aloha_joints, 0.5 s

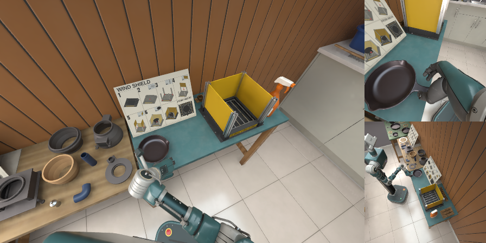R joints 8 -3 -67 92 -35 -95 131, 379 155 868, 36 34 -87, 55 -83 -10, 41, tips 15 20 125, 21 80 126, 4 73 126, -10 38 59, -21 38 55. Torso joints 846. Base. Camera 125 12 1560, 60 10 -79, 17 -99 0
[0.148, -0.058, -1.175, 1.609, -0.611, -1.659, 2.280, 0.43, 0.015, 0.020, 0.125, 0.021, 0.080, 0.126, 0.004, 0.073, 0.126, -0.010, 0.038, 0.059, -0.021, 0.038, 0.055, 0.846, 0.000, 0.000, 0.000]

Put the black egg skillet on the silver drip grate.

[0.259, -0.055, -1.296, 1.453, -0.489, -1.604, 2.430, 0.43, 0.015, 0.020, 0.125, 0.021, 0.080, 0.126, 0.004, 0.073, 0.125, -0.010, 0.038, 0.059, -0.021, 0.038, 0.055, 0.846, 0.000, 0.000, 0.000]
